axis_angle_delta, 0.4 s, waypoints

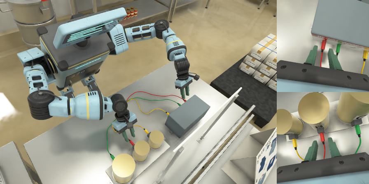R 647 -66 942, 46 0 -89, -1 -100 0, 32. L 650 390 941, 47 0 -88, 1 -100 0, 32. Base. Camera 927 -357 1767, -44 48 -76, 66 75 9

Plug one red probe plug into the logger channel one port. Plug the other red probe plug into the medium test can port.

right position: -6.4 -2.4 5.8; rotation: -0.33 0.81 -0.49 0.2
left position: -6.4 2.4 5.8; rotation: -0.09 1.00 0.00 0.4
base: 0.0 0.0 0.0
